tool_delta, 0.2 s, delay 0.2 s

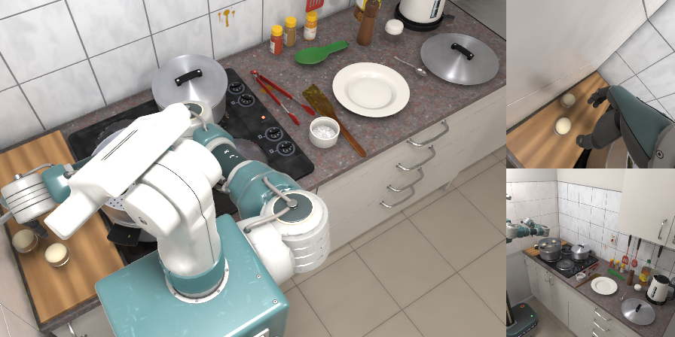R -489 889 478, 0 100 0, -76 0 65, 67, tips 16 5 125, 24 88 126, 6 87 126, -10 40 66, -21 39 60. Base. Camera 1084, 0 82 57, 100 1 0

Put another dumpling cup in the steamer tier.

R504502586500500500501t500500500i500500500m500500500r500500500l500500500 B500500500
